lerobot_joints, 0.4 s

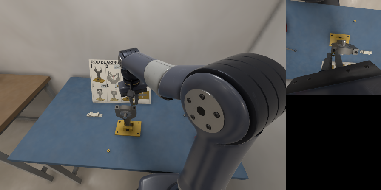R joints -31 20 83 0 78 -169, 414 216 245, -1 -1 -100, -35 94 0, 12. Torso joints 515. Base. Head 2 45. Camera 22 158 692, 70 3 -71, 4 -100 0
{"j1.pos": -31.3, "j2.pos": 19.7, "j3.pos": 83.1, "j4.pos": -0.1, "j5.pos": 77.7, "j6.pos": -169.0, "grip.pos": 11, "t1.pos": 514.7, "forward.pos": 0.0, "left.pos": 0.0, "turn_left.pos": 0.0, "pan.pos": 2.4, "tilt.pos": 45.3}

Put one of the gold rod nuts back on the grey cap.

{"j1.pos": -31.4, "j2.pos": 20.3, "j3.pos": 84.1, "j4.pos": 0.0, "j5.pos": 76.0, "j6.pos": -168.8, "grip.pos": 8, "t1.pos": 514.8, "forward.pos": 0.0, "left.pos": -0.1, "turn_left.pos": 0.0, "pan.pos": 2.4, "tilt.pos": 45.3}
